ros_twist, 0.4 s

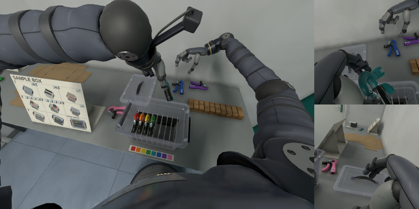R 584 -283 270, -20 52 -83, 57 75 33, 64, tips 15 7 124, 24 86 125, 6 87 125, -10 40 66, -21 40 59. L 392 -105 374, -7 -32 -94, -99 10 4, 51, tips 15 -13 124, 24 -80 126, 5 -78 125, -10 -43 56, -22 -42 51. Base. Camera 121 -18 620, 57 -14 -81, -24 -97 0

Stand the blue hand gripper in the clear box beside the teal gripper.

right_twist: {linear: {x: 0.086, y: -0.057, z: -0.148}, angular: {x: -0.58, y: -0.35, z: 0.11}}
right_gripper: {position: 0.063}
right_thumb: {thumb_x: 0.000, thumb_y: 0.000, thumb_z: 0.000}
right_index: {index_x: 0.000, index_y: 0.000, index_z: 0.000}
right_middle: {middle_x: 0.000, middle_y: 0.000, middle_z: 0.000}
right_ring: {ring_x: 0.000, ring_y: 0.000, ring_z: 0.000}
right_little: {little_x: 0.000, little_y: 0.000, little_z: 0.000}
left_twist: {linear: {x: -0.064, y: 0.039, z: -0.042}, angular: {x: 0.47, y: 0.20, z: -0.52}}
left_gripper: {position: 0.036}
left_thumb: {thumb_x: 0.000, thumb_y: 0.000, thumb_z: 0.000}
left_index: {index_x: 0.000, index_y: 0.000, index_z: 0.000}
left_middle: {middle_x: 0.000, middle_y: 0.000, middle_z: 0.000}
left_ring: {ring_x: 0.000, ring_y: 0.000, ring_z: 0.000}
left_little: {little_x: 0.000, little_y: 0.000, little_z: 0.000}
cmd_vel: {linear: {x: 0.000, y: 0.000}, angular: {z: 0.000}}
